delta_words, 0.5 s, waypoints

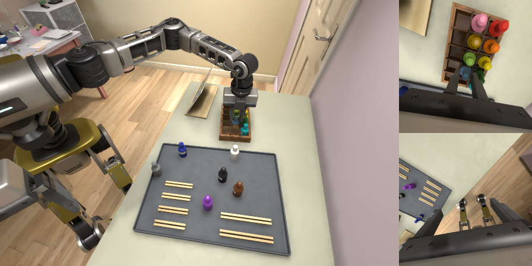R -268 293 69, 0 100 0, -79 0 -62, 110. L 121 487 498, 0 100 0, 99 0 -11, 26. Base. Camera 560, -3 75 66, 100 4 0

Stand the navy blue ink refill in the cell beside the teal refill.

R right 0 L left 43 up 35 near 26 cw 31 B500500500
